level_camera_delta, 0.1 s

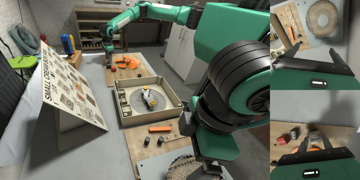R -162 468 844, 0 100 1, -52 -1 86, 50. L 147 286 124, 1 100 -1, -14 -1 -99, 110. Base. Camera 1302, 5 66 75, 100 -8 0

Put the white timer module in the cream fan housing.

R500500500500500500460 L500500500 B500500500
